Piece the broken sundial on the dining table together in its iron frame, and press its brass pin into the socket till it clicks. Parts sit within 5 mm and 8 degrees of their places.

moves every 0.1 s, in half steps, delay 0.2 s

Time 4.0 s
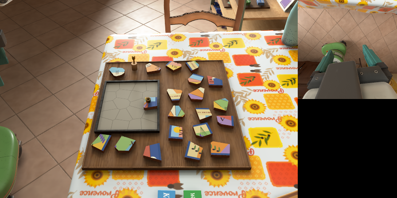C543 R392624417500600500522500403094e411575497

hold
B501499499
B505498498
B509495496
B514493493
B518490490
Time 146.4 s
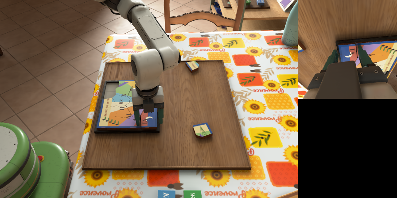C543 R492683422500600500400500493064e468605499

R536478493500498500500
R555478489500496500500
R575484485500494500500
R592492483500494500500e537484459
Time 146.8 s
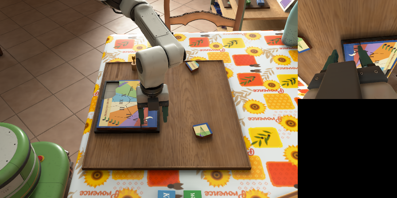C543 R496680422500600500400500493064e470604498

R598496482500494500500e541484451
R600498482500494500500e538488447
R594502483500494498500e532490445
R583504485498496498500e527492449
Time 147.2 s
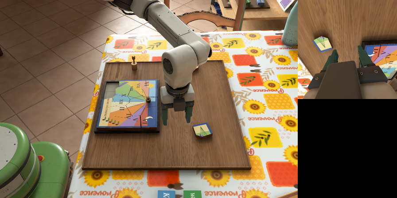C543 R517678418499600500401499488064e478601490

R564506487498496498500
R547508492
R528510496
R511514498
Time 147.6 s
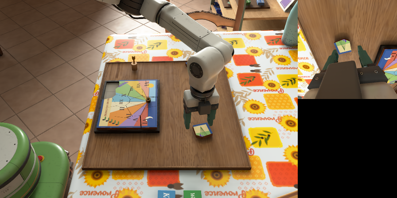C543 R533679414500600500401500484064e484599478

R502512500
R500506500
hold
hold
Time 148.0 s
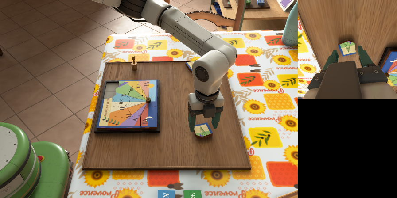C543 R535682414500600500401500484064e484600475

R500510500
R500520502500498500500
R500520500
R500516500
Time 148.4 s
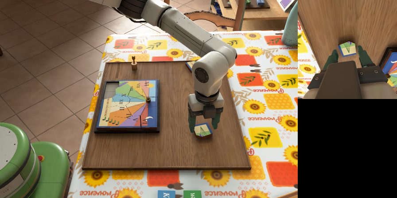C543 R535683414500600500401500484064e484600475

hold
hold
hold
R500500500500500500460
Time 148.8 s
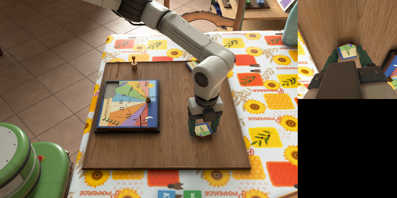C543 R535686414500600500401500483064e484602474

R500500500500500500460
R500500500500500500460
hold
R500498500500500500460
R498498500500500500460
R498498500500500500490
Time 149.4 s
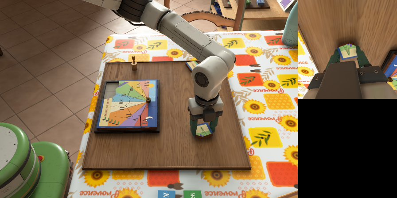C543 R536686414500600500401500483053e484602473

R500500502500500500490
R500488500500500500490
R500468500
R486456509500494500500
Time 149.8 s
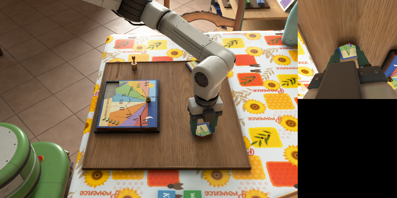C543 R535686414500600500401500483052e484602474

R461456529500482500500e488484557
R435468547500470500500e469494579
R415480562500460502500e450508592
R405492570500456502500e435518593
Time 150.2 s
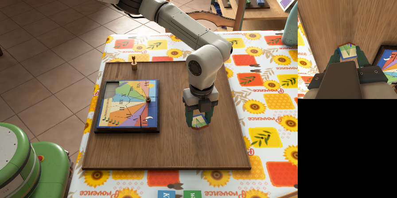C543 R530678418501600500403501475052e483599481

R401498573502454502500e426520588
R401500571502454502500e417520582
R401500571500454502500e410520577
R401500571500454502500e401518573
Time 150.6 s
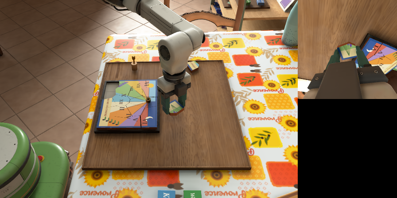C543 R510676433501600500416500445052e470602500

R401502573502454502500e394516567
R401500571502454500500e389510562
R401500571500452500500e381504558
R401500573500452502500
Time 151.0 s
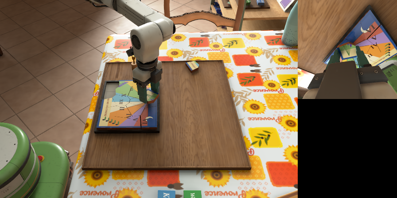C543 R490676448500600500439500421052e449606516

R401502573500454502500
R406502566502458502500
R418504558502462502500
R437508546500470502500
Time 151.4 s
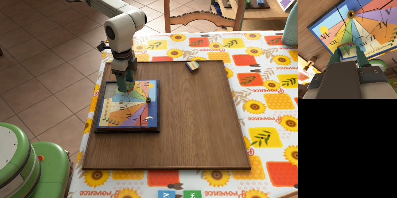C543 R472676462501600500466500406052e422606528

R456512534500478500500
R473514521500488500500
R488514508500496500500
R498510502
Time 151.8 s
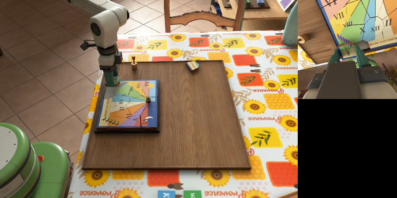C543 R457678473500600500489500401052e402603531

R500506500
hold
hold
hold
